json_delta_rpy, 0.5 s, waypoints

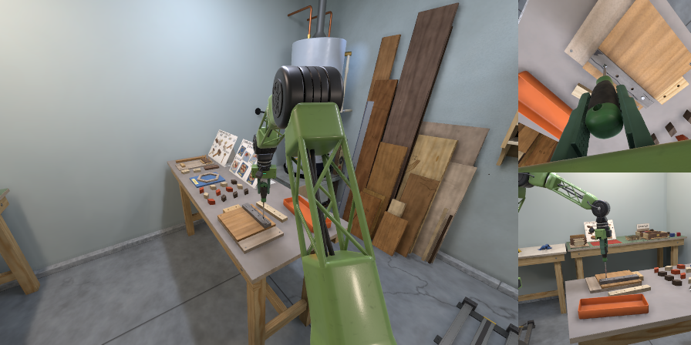R 884 -6 204, 0 0 -100, 21 98 0, 32. Base. Camera 31 177 670, 91 -17 -38, -19 -98 0

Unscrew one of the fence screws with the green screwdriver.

{"arm": {"position": {"x": 0.0, "y": 0.5, "z": 6.9}, "rotation": {"roll": 0.0, "pitch": 0.0, "yaw": -28.1}, "grip": 0.22}, "base": {"forward": 0.1, "left": -0.2, "turn_left": 0.0}}
